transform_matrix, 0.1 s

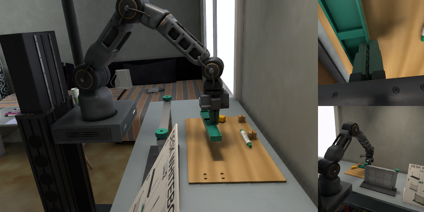R 528 -97 102, 1 0 -100, 100 8 1, 2. Base. Camera 444 -902 446, -13 94 -33, 99 11 -9
matrix: -0.081 0.997 0.007 0.528 0.997 0.081 -0.003 -0.097 -0.003 0.007 -1.000 0.102; gripper: 0.002
base: 0.000 0.000 0.000

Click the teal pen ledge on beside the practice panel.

matrix: -0.234 0.972 -0.001 0.517 0.972 0.234 0.002 -0.106 0.002 -0.001 -1.000 0.137; gripper: 0.000
